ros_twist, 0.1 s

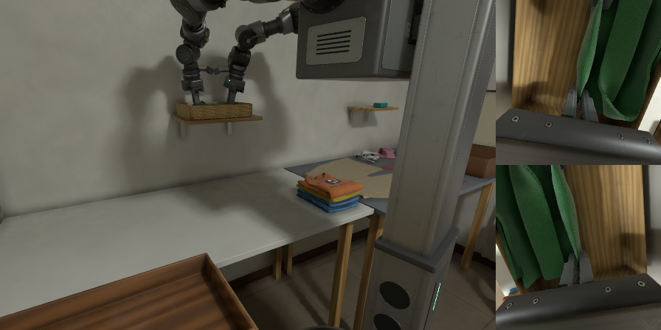R 684 -70 1151, 23 11 -97, 95 -22 20, 7. L 718 74 1152, 15 -22 -96, -95 23 -20, 8. Base. Camera -242 649 1234, 71 -64 -29, -67 -75 0

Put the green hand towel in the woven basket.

right_twist: {linear: {x: 0.071, y: -0.020, z: -0.009}, angular: {x: -0.03, y: -0.26, z: 0.00}}
right_gripper: {position: 0.004}
left_twist: {linear: {x: 0.072, y: -0.015, z: -0.006}, angular: {x: -0.05, y: -0.27, z: 0.00}}
left_gripper: {position: 0.004}
cmd_vel: {linear: {x: 0.000, y: 0.000}, angular: {z: 0.00}}
